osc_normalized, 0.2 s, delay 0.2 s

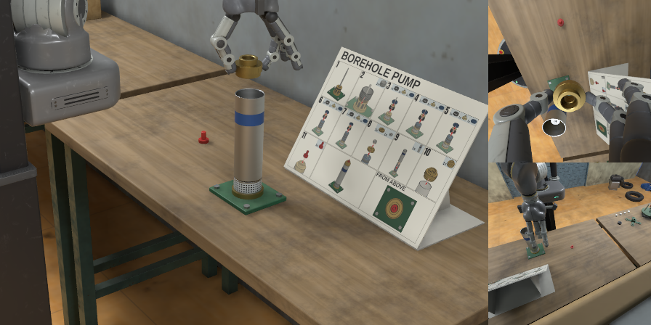R 456 -93 264, 1 2 -100, 95 -30 1, 53, tips 0 -40 176, 30 95 175, 0 37 178, -30 99 175. Base. Camera -523 -1358 806, 55 71 -44, 80 -60 2

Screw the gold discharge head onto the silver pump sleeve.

[-0.127, -0.180, 0.040, -0.014, 0.011, 0.227, 0.49, 0.000, 0.000, 0.000, 0.000, 0.000, 0.000, 0.000, 0.000, 0.000, 0.000, 0.000, 0.000, 0.000, 0.000, 0.000]
